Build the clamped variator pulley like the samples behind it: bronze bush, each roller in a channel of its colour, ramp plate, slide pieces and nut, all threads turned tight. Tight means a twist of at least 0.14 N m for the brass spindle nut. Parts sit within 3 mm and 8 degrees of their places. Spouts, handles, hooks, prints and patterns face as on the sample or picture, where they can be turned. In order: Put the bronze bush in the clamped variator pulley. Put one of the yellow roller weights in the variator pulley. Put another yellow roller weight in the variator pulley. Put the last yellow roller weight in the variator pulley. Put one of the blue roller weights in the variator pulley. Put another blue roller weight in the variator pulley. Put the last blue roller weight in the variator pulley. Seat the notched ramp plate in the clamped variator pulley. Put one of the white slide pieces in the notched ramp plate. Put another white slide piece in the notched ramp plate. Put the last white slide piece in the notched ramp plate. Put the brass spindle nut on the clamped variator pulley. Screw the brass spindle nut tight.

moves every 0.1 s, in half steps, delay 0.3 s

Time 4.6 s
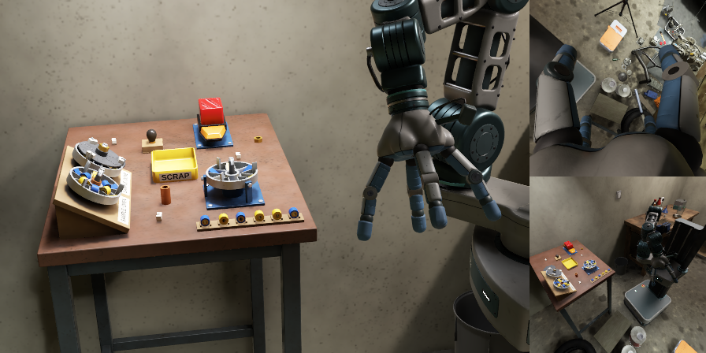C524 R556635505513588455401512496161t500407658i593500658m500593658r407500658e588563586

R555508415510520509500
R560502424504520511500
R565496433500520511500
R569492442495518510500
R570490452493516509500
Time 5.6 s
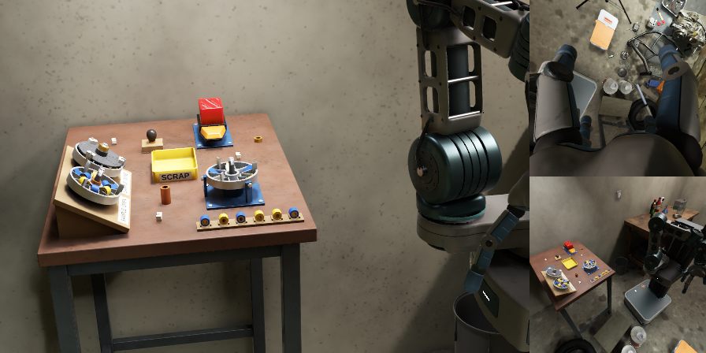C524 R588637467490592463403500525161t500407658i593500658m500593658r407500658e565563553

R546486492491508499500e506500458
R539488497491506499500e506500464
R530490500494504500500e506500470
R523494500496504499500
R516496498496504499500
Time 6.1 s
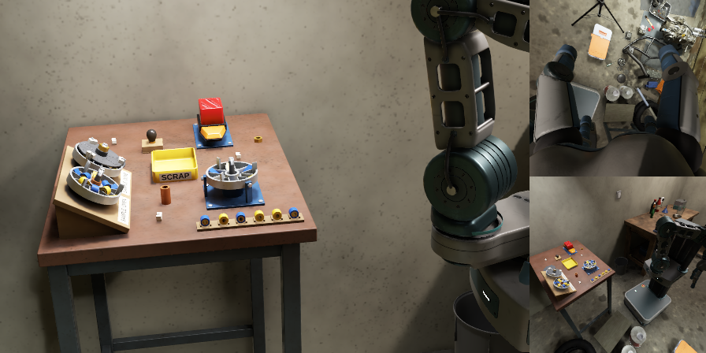C524 R603633463486588455406502534161t500407658i593500658m500593658r407500658e566563540

R509496501
hold
hold
hold
B500500497
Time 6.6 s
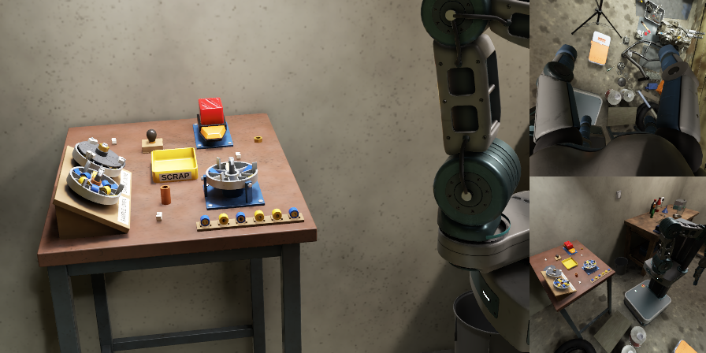C524 R607631464485587452407504536161t500407658i593500658m500593658r407500658e567563537

B500500491
B500500483
B500500475
R498500501 B500500467
B500500460
B500500453
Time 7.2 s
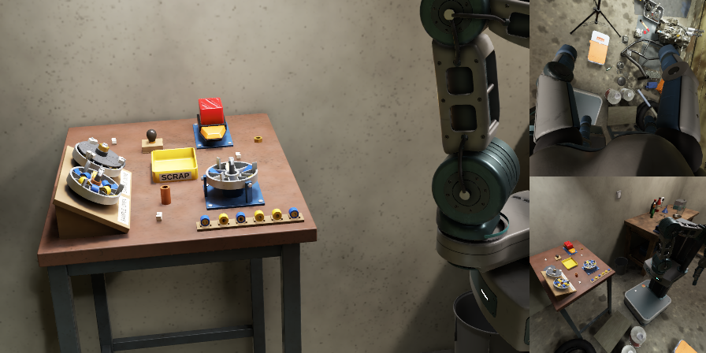C524 R604631464483587453408504539161t500407658i593500658m500593658r407500658e567563540

B500500447
B500500441
B500500437
R498500501 B500500432
B500500428
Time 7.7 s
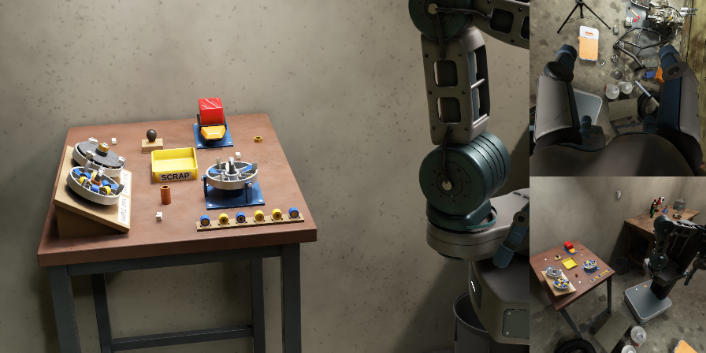C524 R589631470476587457416504555161t500407658i593500658m500593658r407500658e565563552

B500500424
B500500421
B500500419
B500500418
B500500418
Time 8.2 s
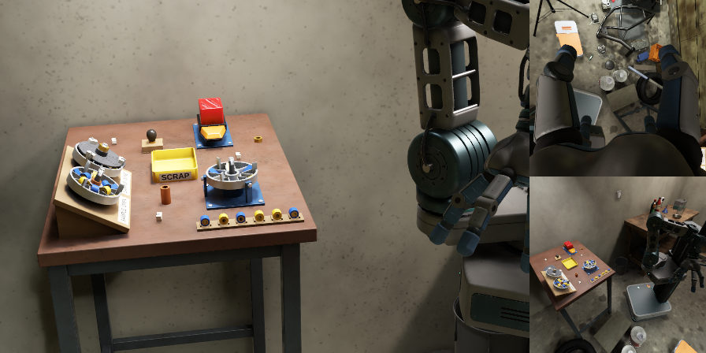C524 R567631484465587465434504575161t500407658i593500658m500593658r407500658e567563569

B500500418
B500500419
B500500421
B500500425
B500500428
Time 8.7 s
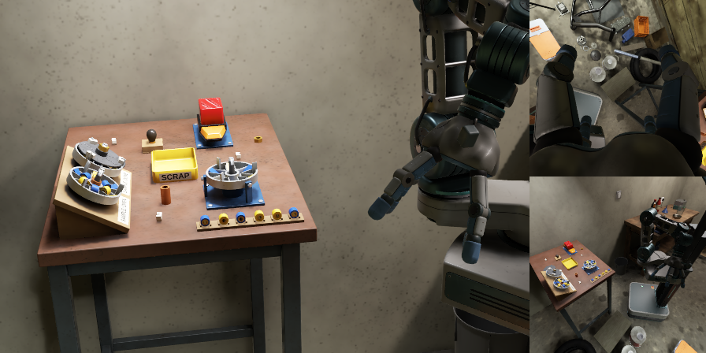C524 R549631506456587478461504592161t500407658i593500658m500593658r407500658e575563587

B500500432
B500500437
B500500443
B500500449
B500500455
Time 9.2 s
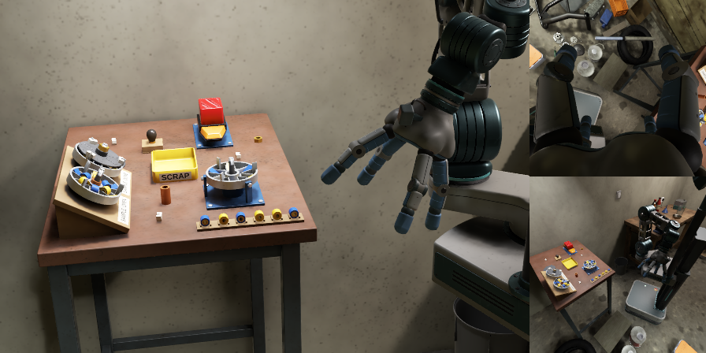C524 R538631529451587491488504599161t500407658i593500658m500593658r407500658e586563600

R500500498 B500500462
B500500469
B500500477
B500500485
B500500492
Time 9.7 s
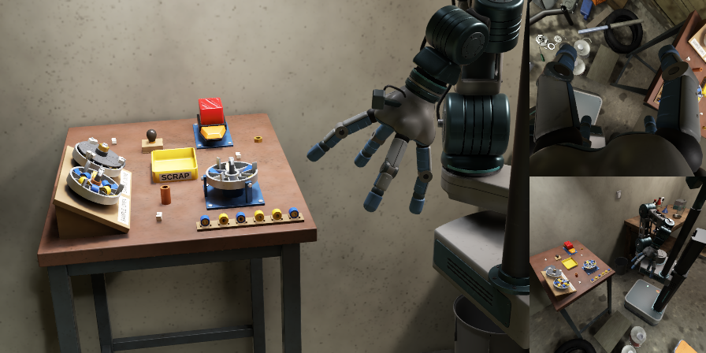C524 R536631544450587499505504600161t500407658i593500658m500593658r407500658e593563605

R500500498 B505500499
B517500505
B533500510
B545501514
B550501515
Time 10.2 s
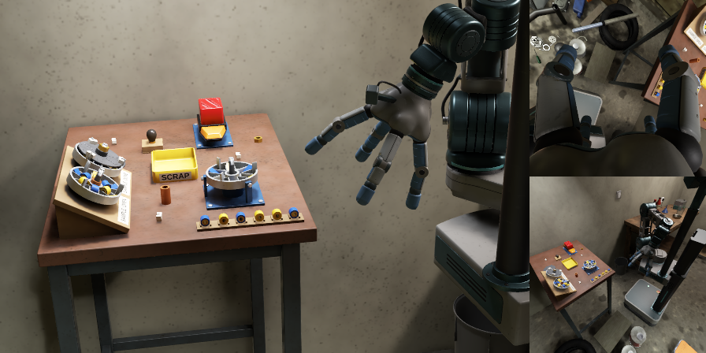C524 R535631550450587502510504599161t500407658i593500658m500593658r407500658e595563610

B548501513
B539500510
B526500507
B511500504
B506500503
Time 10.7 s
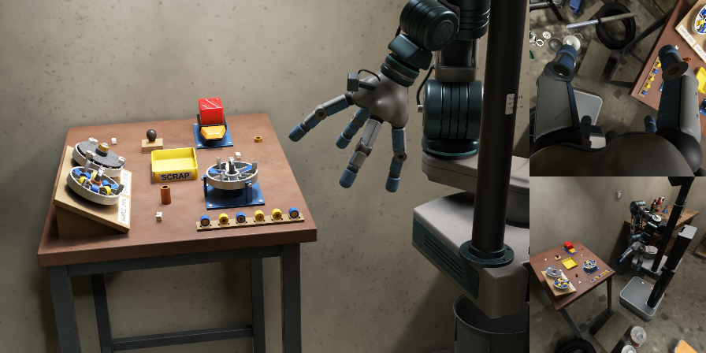C524 R528631569450587499505504600161t500407658i593500658m500593658r407500658e585563632

B512500503
B523500505
B533500507
B540501510
B547501512
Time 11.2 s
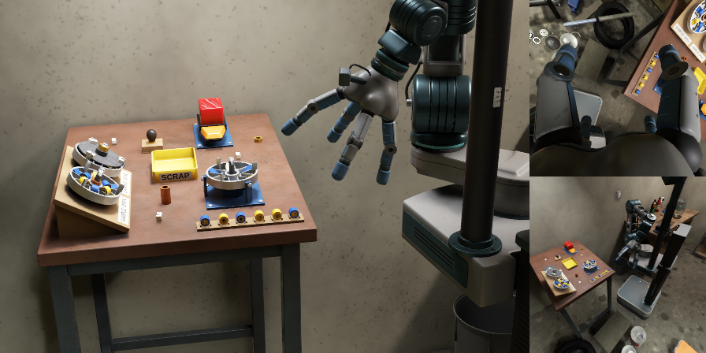C524 R526631574450587499503503600161t500407658i593500658m500593658r407500658e582563636

B554501512
B559501512
B563501514
B566501514
B568501515
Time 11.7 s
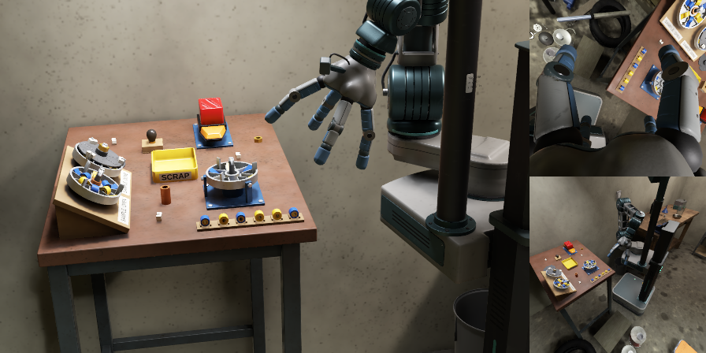C524 R517631596450587496499504600161t500407658i593500658m500593658r407500658e569563663

B568501516
B567501516
B564501515
B561501514
B556501513
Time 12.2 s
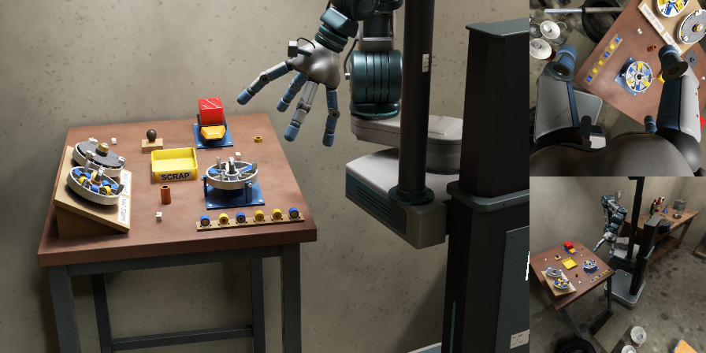C524 R505631622451587494494504600161t500407658i593500658m500593658r407500658e555563688

B550501511
B543500509
B536500507
B528500507
B519500506
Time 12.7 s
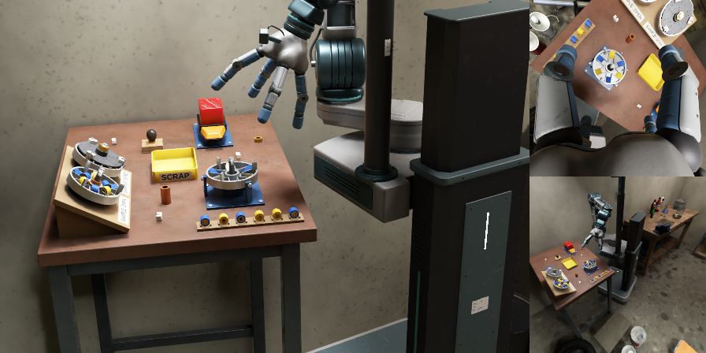C524 R490631648451587491488504599161t500407658i593500658m500593658r407500658e536563719

B509500503
hold
hold
hold
hold
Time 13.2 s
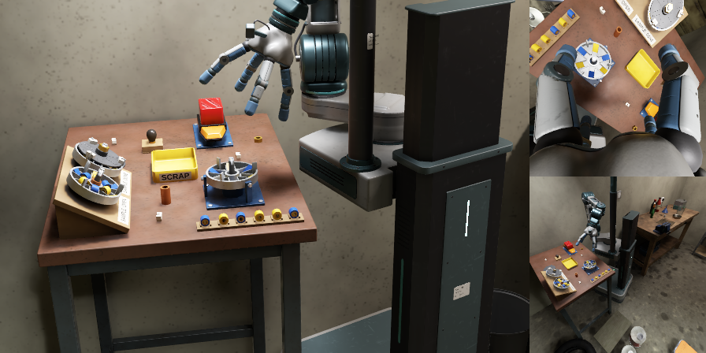C524 R485631656451587490486504599161t500407658i593500658m500593658r407500658e531563727

E503500
E518502
E546505
E580509
E610512
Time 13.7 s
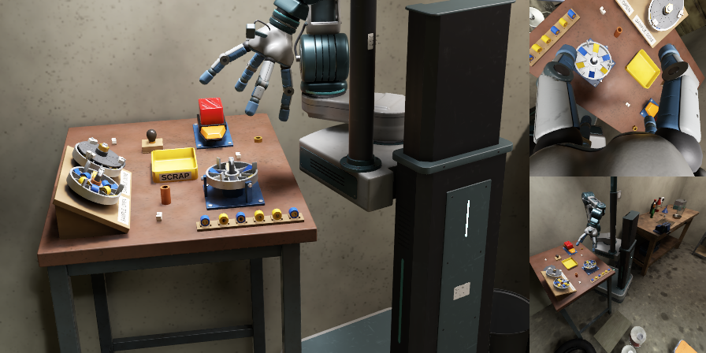C524 R486631656451587490486504599161t500407658i593500658m500593658r407500658e531563726

E630514
E638514
E633514
E616512
E588509
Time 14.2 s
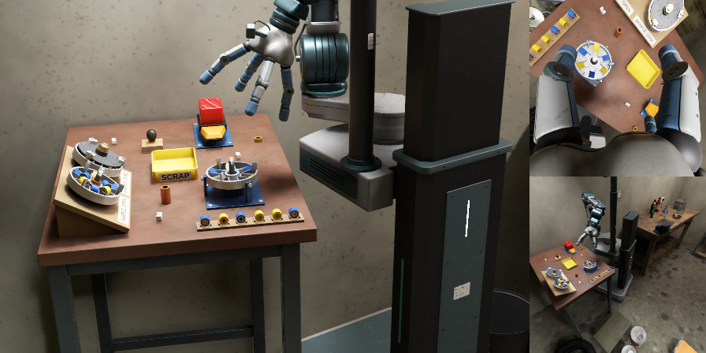C524 R486631656451587490486504599161t500407658i593500658m500593658r407500658e531563726

E553506
hold
hold
hold
hold
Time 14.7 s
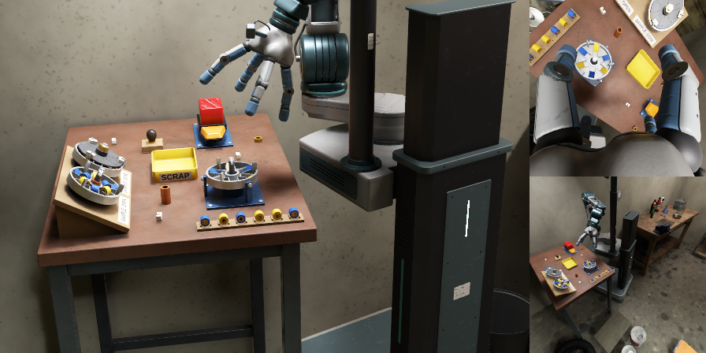C524 R486631656451587490486504599161t500407658i593500658m500593658r407500658e531563726

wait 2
R497502499t500506500i494500500m500494500r506500500
R495502498499498498500t500512500i488500500m500488500r512500500
R494504496t500511500i489500500m500489500r511500500
R492504496501496497500t500511499i489500499m500489499r511500499
R487506494501494497500t500511500i489500500m500489500r511500500
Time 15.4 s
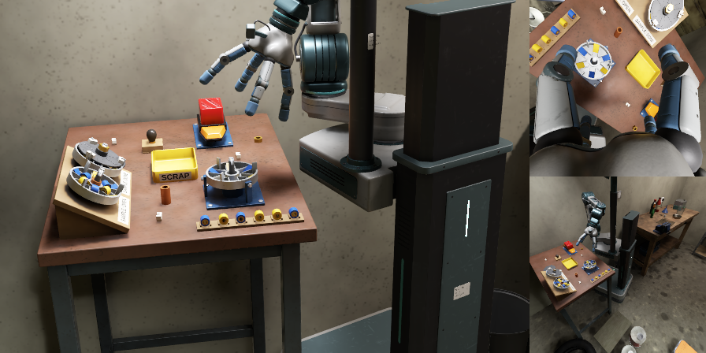C524 R486631656451587490486504599161t500408658i592500658m500592658r408500658e531563726

R484508491501492496500t500511500i489500500m500489500r511500500
R479512488500490494500t500512500i488500500m500488500r512500500
R474514486499486492500t500512500i489500500m500489500r511500500
R469518484501480491500t500512500i489500500m500489500r511500500
R464520481502476493500t500512500i489500500m500489500r511500500
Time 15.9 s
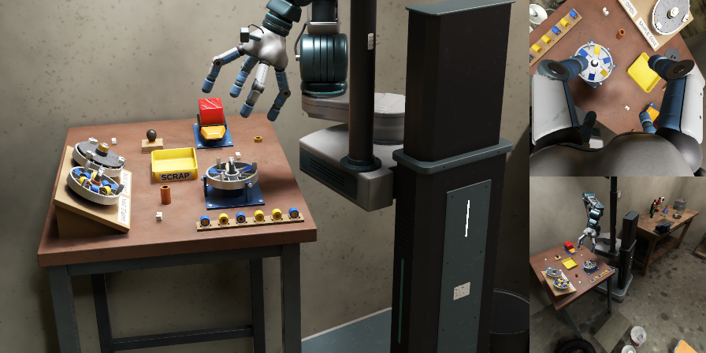C524 R483633654454588488482504598127t500428658i574500658m500574658r426500658e532563725

R460522478502472495500t500512500i489500500m500489500r511500500
R458524477502468495500t500512500i488500500m500488500r512500500
R456524477503466497500t500512500i488500500m500488500r512500500
R455524476504466501500t500512500i488500500m500488500r512500500
R455526476509464501500t500513500i487500500m500487500r513500500
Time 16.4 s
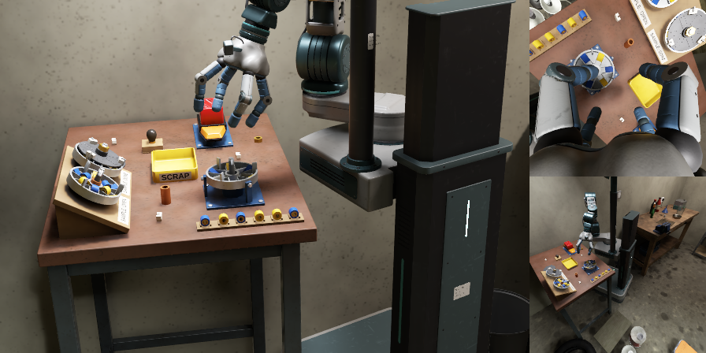C524 R473639648465592482461503592088t500449658i556500658m500556658r444500658e532562718

R455526474513464500500t500513500i487500500m500487500r513500500
R454526472516464497500t500506500i487500500m500487500r513500500
R454526472518464496500t500503500i496500500m500496500r504500500
R454526472520466491500t500505499i494500498m500494498r506500498
R454526472521468488500t500503500i495500500m500495500r505500500
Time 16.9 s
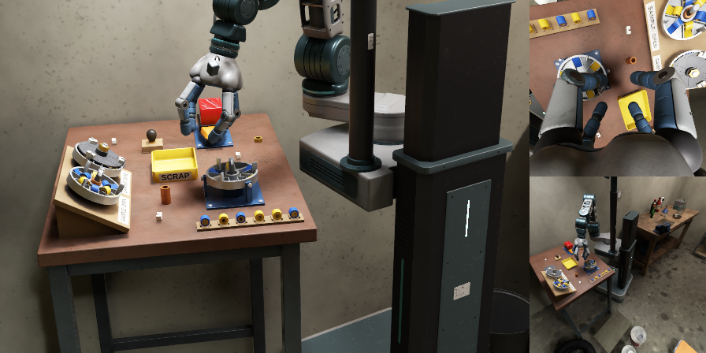C524 R462645642472594479436498576054t500466658i539500658m500539658r461500658e525563708

R454526472520470484500t500503499i493500498m500493498r507500498
R457524475519474483500t500499500i498500500m500498500r502500500
R462522477516480484500
R467518480512484485500
R476514487509488488500
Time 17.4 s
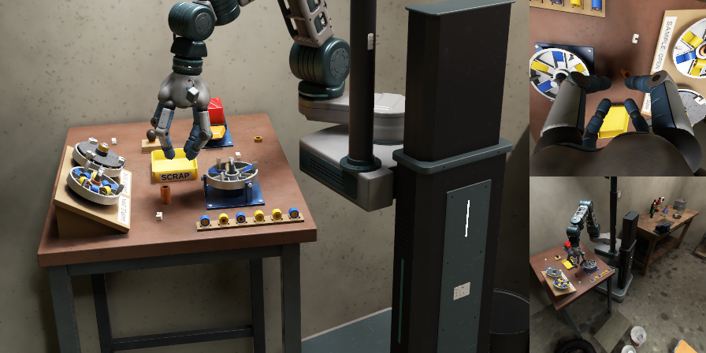C524 R449653634489599492413494549037t500473657i528500657m500528657r472500657e504571686

R484510491504494494500
R492504494502498499500
hold
R500500500500500500500
hold
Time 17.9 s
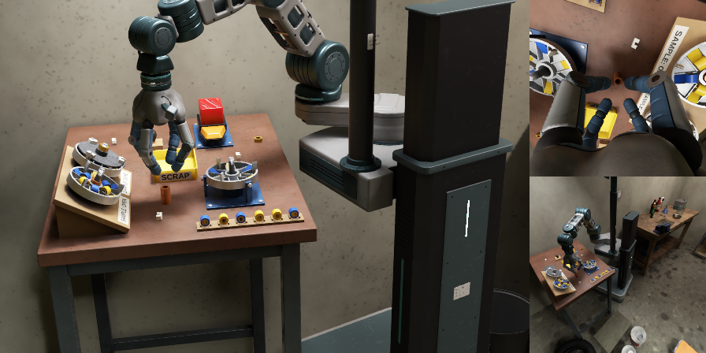C524 R442657630500600500408500539038t500471657i528500657m500529657r472500657e495577677

hold
R503506501
R503514501
R501524502
R503534501
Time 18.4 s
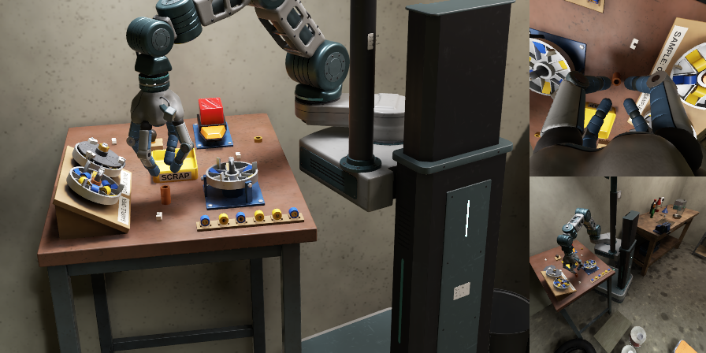C524 R442657630500600500408500538038t500471657i528500657m500529657r472500657e495577677

R503540501
R503540501
R501532502
R501526502
R501518502
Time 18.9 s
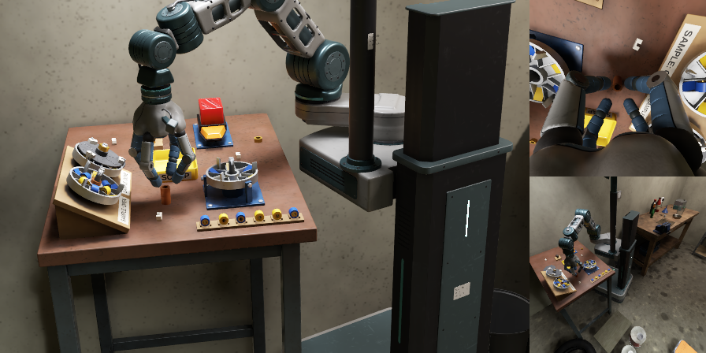C524 R443666630500600500408500538038t500471657i528500657m500529657r471500657e494579676

R500510500
R500504500
hold
hold
hold
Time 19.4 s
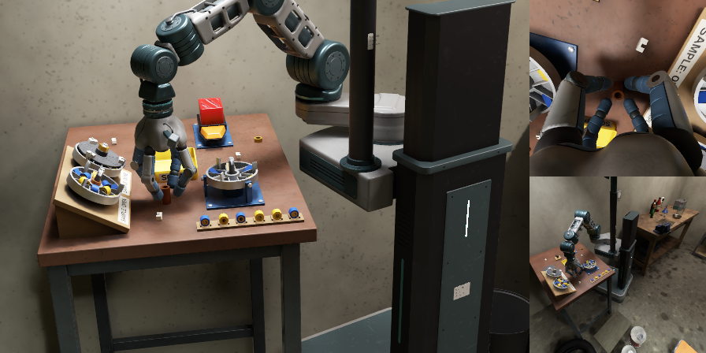C524 R443671631500600500408500538038t500471657i528500657m500529657r471500657e493580676

Rt500504500i496500500m500496500r504500500
hold
Rt500504500
Rt500504500i496500500m500496500r504500500
Rt500504500i496500500m500496500r504500500
Rt500505500
Rt500505500i496500500m500496500r504500500
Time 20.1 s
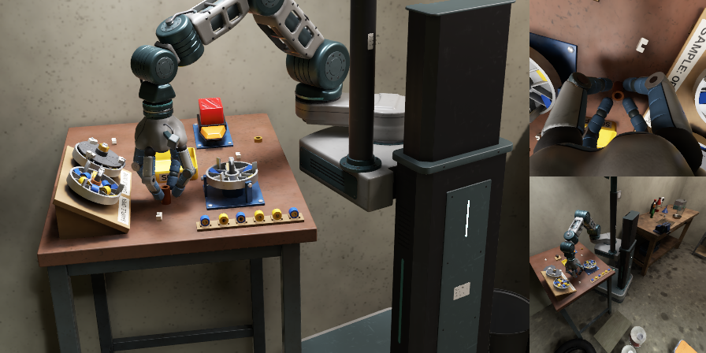C524 R443671631500600500408500538030t500476657i525500657m500525657r475500657e493580676

Rt500505500i496500500m500496500r504500500
Rt500505500i496500500r504500500
Rt500505500i496500500m500496500r504500500
Rt500499500i496500500m500501500r504500500
Ri501500500r504500500
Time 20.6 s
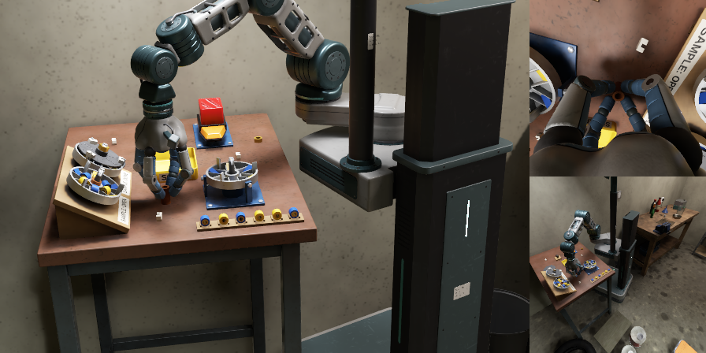C524 R443671631500600500408500538019t500482657i520500657m500520657r480500657e493580676

R500500500t500504498i496500498m500495498r503500498
Rt500508497i491500496m500490496r508500496
Rt500507498i492500497m500492497r506500497
Rt500505498i493500497
Rr506500497
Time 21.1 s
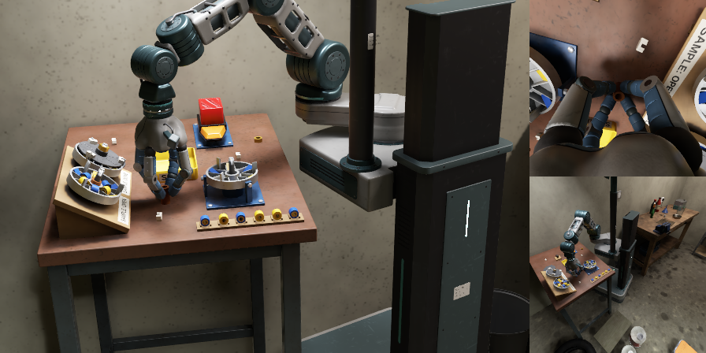C524 R443671631500600500408500538016t500484657i518500657m500519657r484500657e493580676

hold
Rm500492497
Rt500505498
Ri492500496
R500494500t500506497m500492496
R500486500r507500497
R509472501499496503500m500491496
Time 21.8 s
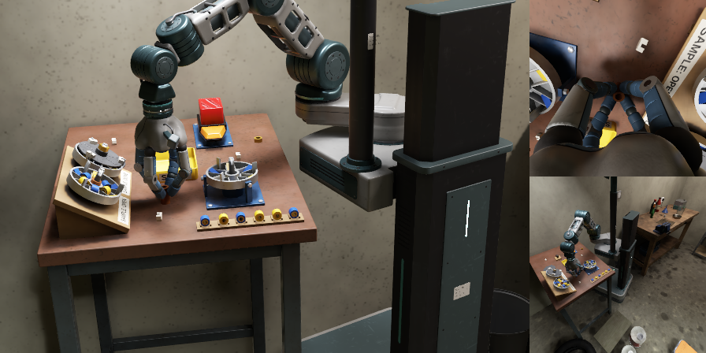C524 R443671631500600500408500538014t500485657i518500657m500518657r484500657e493580676

R523460505494490506500r507500496
R541452509491484510500i491500496r508500496
R558448513489476512500t500507497i490500495m500490495
R569446514493468511500
R575448514498464505500
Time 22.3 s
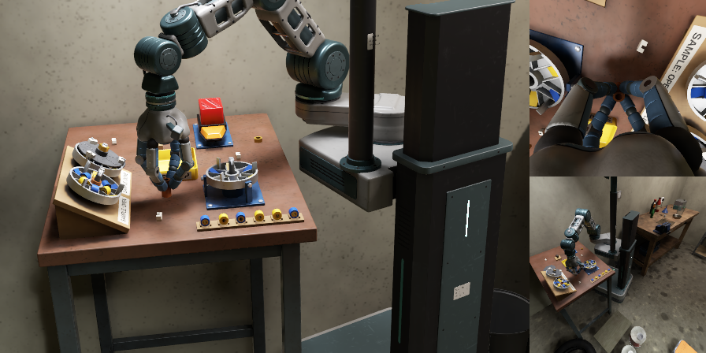C524 R445666631498600498406499535014t500485657i517500657m500518657r484500657e496577679

R577452513504464499500
R576456511510466492500
R572464511513472489500
R563474510513478489500
R545486507510486492500
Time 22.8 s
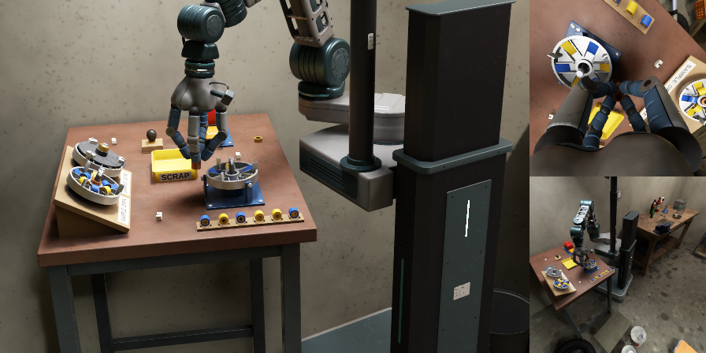C524 R462652634492599492401493508014t500485657i517500657m500518657r484500657e513567692

R527500503505494496500
R513508502503498497500
hold
hold
hold
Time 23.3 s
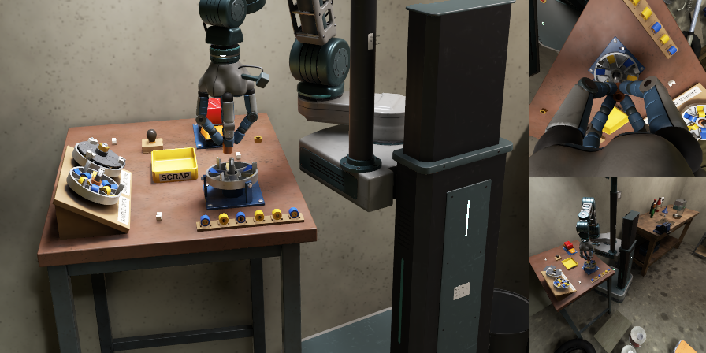C524 R477647637499600499401499490014t500485657i517500657m500518657r484500657e518565695

R500502500
R499508498
R499510498500492500500
R500508500500480500500
R501506502500470500500t500507496i491501495m499490495r507501496
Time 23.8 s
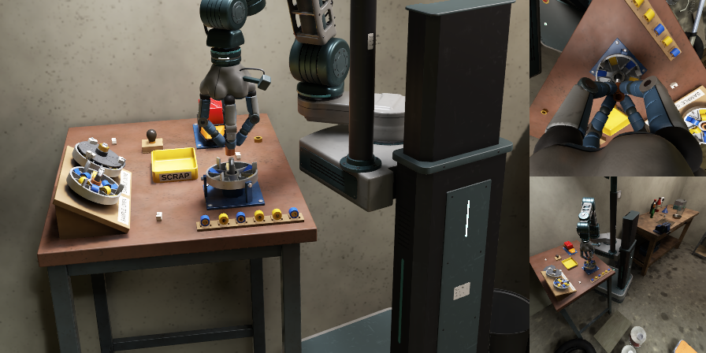C524 R477648637500600500401500490014t500485657i517500657m500518657r484500657e517565694

R501506502500466500500i491501495m499490495r507501496
R500508500500464500500i491501495m499490495r507501496
R498510501498466501500i491501496m499490495r507501497
R498510501498470501500i491501496m499490495r507501497
R500510500500480500500i491501496m499489495r507501497
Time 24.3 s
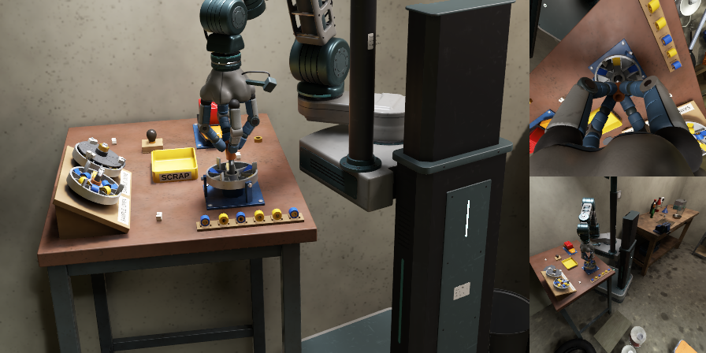C524 R477650637500600500406500467014t500485657i517500657m500518657r484500657e517565694

R500512500500488500500i491501496m499489495r507501497
R500512500500490500500i491501496m498489495r507501497
R500510500500490500500i491501496m498489495r507501497
R500510500501490502500i491501496m498489495r507501497
R500512500501484502500i491501496m498489495r507501497
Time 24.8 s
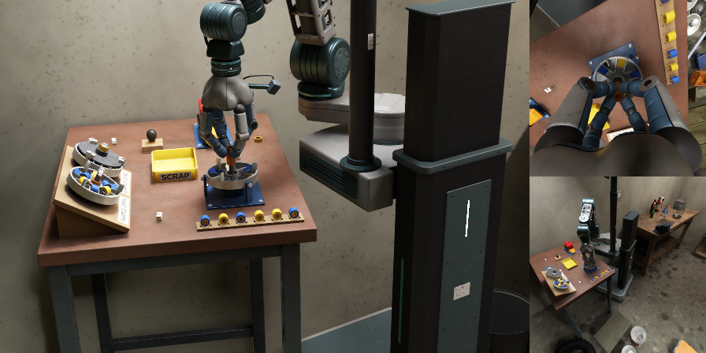C524 R477653637500600500415500447014t500485657i517500657m500518657r484500657e516566693

R498512501500474500500i491501496m498489495r507501497
R498510501500468500500i491501496m498489495r507501497
R498508501500466500500i491501497m498489495r507501497
R500506500500466500500i491501496m498489495r507501497
R498506501500466500500i491501496m498489495r507501497
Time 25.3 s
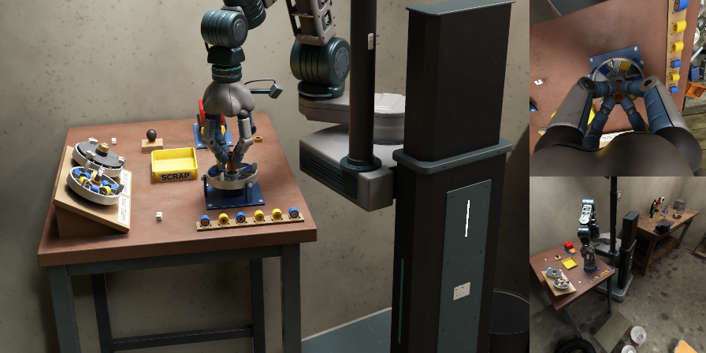C524 R477656637500600500427500432014t500485657i517500657m500518657r484500657e516566693

R498504501500466500500i491501496m498489495r507501497
R498504501500466500500i491501496m498489495r507501497
R500504500500466500500i491501496m498489495r507501497
R500504500500466500500i491501496m498489495r507501497
R498506501500470500500i491501496m498489495r507501497
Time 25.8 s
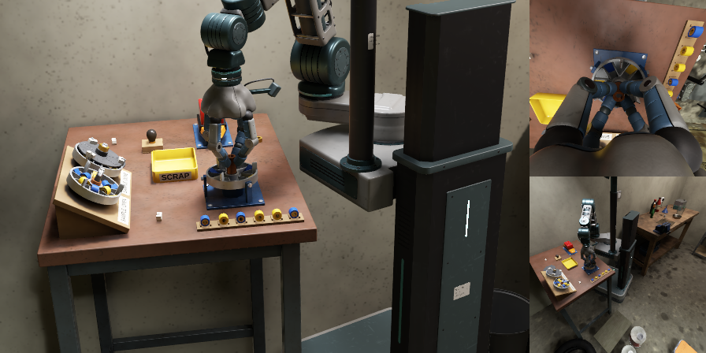C524 R477658637500600500452500412014t500485657i517500657m500518657r484500657e515566692

R498510501500482500500i491501496m498489495r507501497
R500514500500490500500i491501496m498489495r507501497
R498500501500500500500i491501496m498489495r507501497
Ri491501496m498489495r507501497
Ri491501495m498489494r507501496
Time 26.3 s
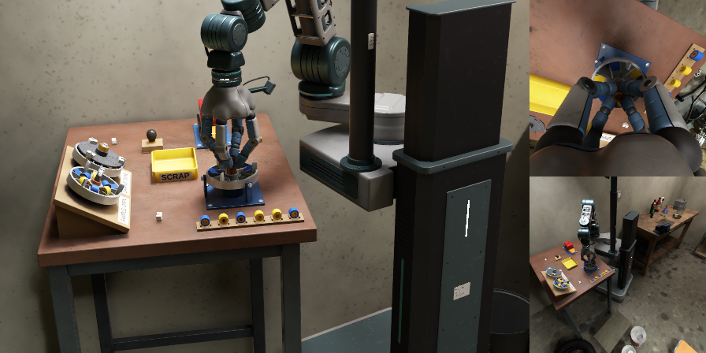C524 R477658637500600500472500404014t500485657i517500657m500518657r484500657e515567692

Ri491501495m498489494r507501496
Ri491501495m498489494r507501496
Ri491501496m498489495r507501497
R500498500500504500500i491501496m498489495r507501497
R500498500500516500500i491501496m498489495r507501497
R500498500501528502500i491501496m498489494r507501496
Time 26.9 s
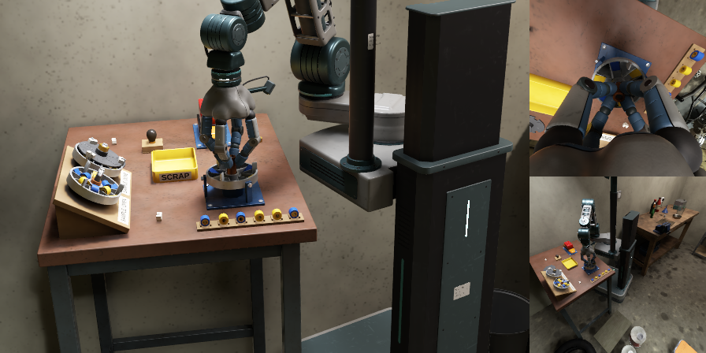C524 R477658637500600500472500404014t500485657i517500657m500518657r484500657e515567692

R500498500501534502500i491501496m498489494r507501496
R500500500500536500500i491501496m498489494r507501496
R500502500500534500500i491501496m498489495r507501497
R500502500500534500500i492501496m498489495r507501497
R500502500500534500500i492501496m498489495r507501497
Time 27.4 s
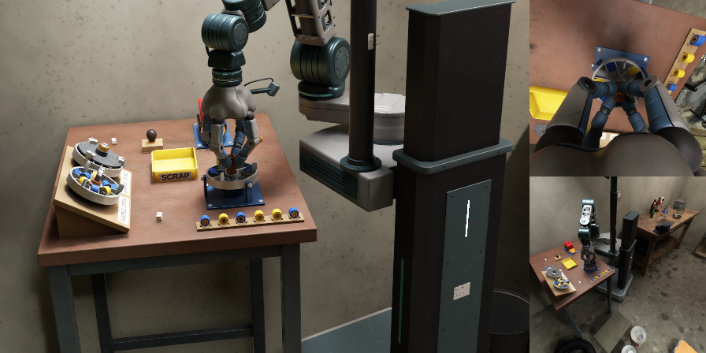C524 R477658637500600500449500414014t500485657i517500657m500518657r484500657e515566692

R498502501500534500500i492501496m498489495r507501497
R500502500500534500500i492501496m498489495r507501497
R499504498500530500500i492501496m498489494r507501496
R497508499500520500500i492501496m498489494r507501496
R498510501500512500500i492501496m498489494r507501496
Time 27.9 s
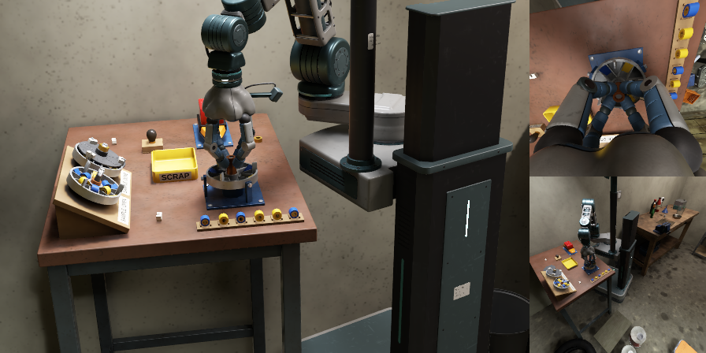C524 R477658637500600500427500432014t500485657i518500657m500518657r484500657e515566692

R498510501500508500500i492501496m498489495r507501497
R498510501500508500500i492501496m498489495r507501497
R498510501500508500500i492501496m498489495r507501497
R498510501498508501500i492501497m498489495r507501497
R498510501498508501500i492501497m498489495r507501497
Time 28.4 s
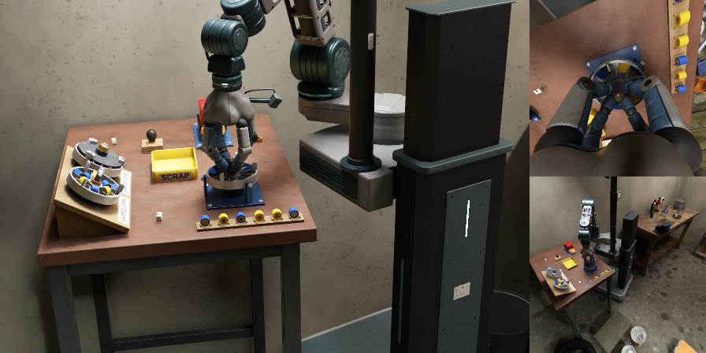C524 R477661637500600500416501445014t500485657i518500657m500518656r484500657e515567691

R498510501500506500500i492501497m498489495r507501497
Ri492501496m498489495r507501497
Ri492501496m498489495r507501496
Ri492501496m498489495r507501496
Ri492501496m498489495r507501496
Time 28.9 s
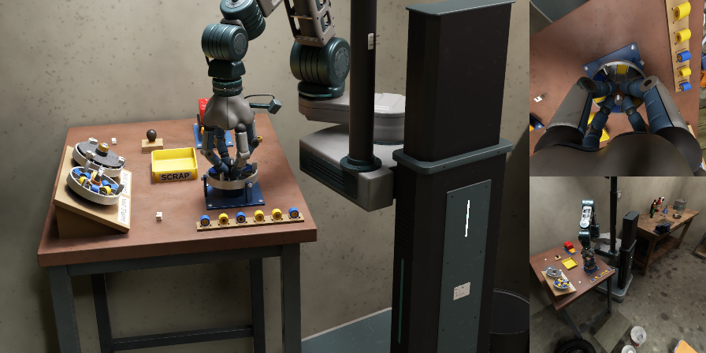C524 R477663637500600500413500450014t500485657i517500657m500518657r484500657e514567691

R500500500500500500500i492501497m498489495r507501497
Ri492501497m498489495r507501497
Ri492501497m498489495r507501497
Ri492501496m498489495r507501497
Rt500505498i494501498m498492497r505501498
Rt500501499i498500499m500498499r501500499
Rt500499500i501500500m500501500r499500500
Rt500497500i504500500m500503500r497500500
Rt500494500i506500500m500505500r495500500
Rt500491500i507500500m500508500r493500500
Rt500494500i507500500m500509500r492500500
Ri506500500r495500500
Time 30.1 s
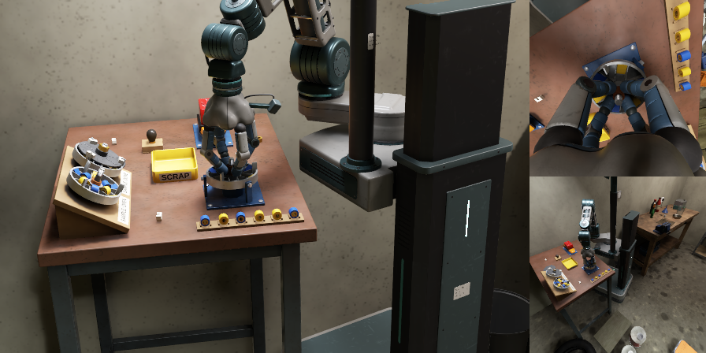C524 R477663637500600500413500450018t500483657i520500657m500520657r482500657e514567691

R500498500m500502500r498500500
R500492500i502500501m500499501r500500501
R500480500501498502500i498500501m500497501
R499464498499494503500i497500500m500497500
R502454493496488506500
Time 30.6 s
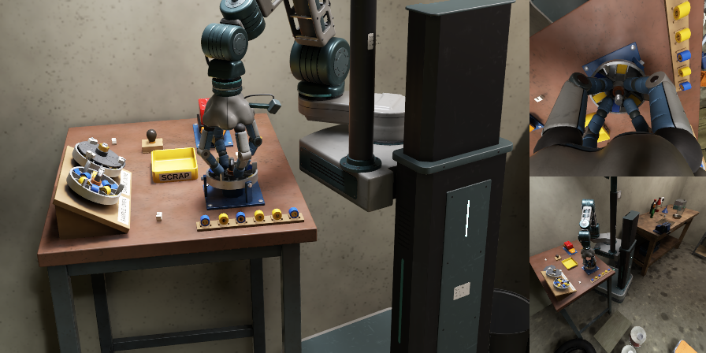C524 R477662637500600500413500450034t500476657i528500657m500528657r475500657e514567691

R504462475494474513500
R505476456492458520500i499500500m500499500
R504494446493450524500
R505508447496446525500
R505516449500442525500
